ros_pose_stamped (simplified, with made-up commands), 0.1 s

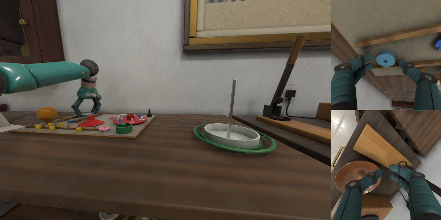R 694 -243 161, 26 31 -92, 36 85 39, 15, tips 0 -17 145, 12 16 147, -12 16 147. L 448 706 33, 3 39 -92, -99 -11 -8, 57, tips 0 37 146, 12 -36 147, -12 -36 146. Base. Head 31 10. Camera 172 48 146, 84 51 -17, 52 -85 0
right_pose: {position: {x: 0.6939, y: -0.2432, z: 0.1607}, orientation: {x: 0.209, y: 0.956, z: 0.182, w: 0.094}}
right_gripper: {position: 0.0154}
right_thumb: {thumb_x: 0.0000, thumb_y: -0.0169, thumb_z: 0.1455}
right_index: {index_x: 0.0115, index_y: 0.0156, index_z: 0.1471}
right_middle: {middle_x: -0.0115, middle_y: 0.0157, middle_z: 0.1469}
left_pose: {position: {x: 0.4484, y: 0.7059, z: 0.0327}, orientation: {x: -0.735, y: 0.648, z: 0.122, w: 0.160}}
left_gripper: {position: 0.0566}
left_thumb: {thumb_x: 0.0000, thumb_y: 0.0374, thumb_z: 0.1457}
left_index: {index_x: 0.0115, index_y: -0.0363, index_z: 0.1466}
left_middle: {middle_x: -0.0115, middle_y: -0.0365, middle_z: 0.1464}
base: {forward: 0.0000, left: 0.0000, turn_left: 0.000}
head: {pan: 0.546, tilt: 0.172}

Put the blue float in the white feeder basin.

right_pose: {position: {x: 0.6939, y: -0.2431, z: 0.1596}, orientation: {x: 0.209, y: 0.956, z: 0.182, w: 0.093}}
right_gripper: {position: 0.0153}
right_thumb: {thumb_x: 0.0000, thumb_y: -0.0167, thumb_z: 0.1455}
right_index: {index_x: 0.0115, index_y: 0.0157, index_z: 0.1471}
right_middle: {middle_x: -0.0115, middle_y: 0.0158, middle_z: 0.1469}
left_pose: {position: {x: 0.4484, y: 0.7056, z: 0.0283}, orientation: {x: -0.734, y: 0.648, z: 0.122, w: 0.161}}
left_gripper: {position: 0.0569}
left_thumb: {thumb_x: 0.0000, thumb_y: 0.0381, thumb_z: 0.1457}
left_index: {index_x: 0.0115, index_y: -0.0365, index_z: 0.1466}
left_middle: {middle_x: -0.0115, middle_y: -0.0367, middle_z: 0.1464}
base: {forward: -0.0003, left: 0.0001, turn_left: 0.000}
head: {pan: 0.544, tilt: 0.172}
